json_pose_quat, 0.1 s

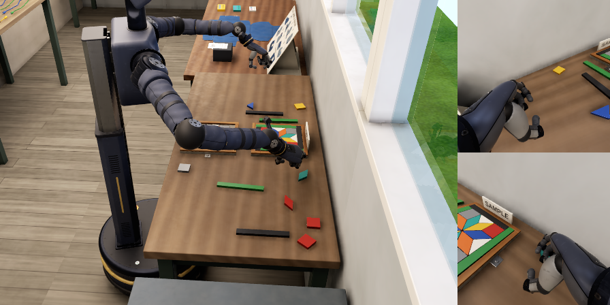R 558 -374 42, 5 35 -94, 100 -6 3, 22, tips 17 21 106, 17 73 108, 6 44 74, -10 41 66, -21 39 59. L 621 301 113, -5 -33 -94, -97 25 -4, 19, tips 17 -23 106, 17 -70 108, 6 -44 74, -10 -40 66, -22 -39 59. Base. Camera 44 -1705 1095, 17 80 -58, 98 -20 0
{"right": {"position": [0.558, -0.374, 0.042], "rotation": [0.111, -0.714, -0.677, -0.139], "gripper": 0.022, "thumb": [0.017, 0.021, 0.106], "index": [0.017, 0.073, 0.108], "middle": [0.006, 0.044, 0.074], "ring": [-0.010, 0.041, 0.066], "little": [-0.021, 0.039, 0.059]}, "left": {"position": [0.621, 0.301, 0.113], "rotation": [0.122, 0.599, -0.783, 0.119], "gripper": 0.019, "thumb": [0.017, -0.023, 0.106], "index": [0.017, -0.070, 0.108], "middle": [0.006, -0.044, 0.074], "ring": [-0.010, -0.040, 0.066], "little": [-0.022, -0.039, 0.059]}, "base": [0.000, 0.000, 0.000]}

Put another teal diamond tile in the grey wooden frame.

{"right": {"position": [0.591, -0.400, 0.034], "rotation": [0.088, -0.789, -0.589, -0.150], "ring": [-0.010, 0.041, 0.065]}, "left": {"gripper": 0.020, "thumb": [0.017, -0.023, 0.107], "little": [-0.021, -0.039, 0.059]}}
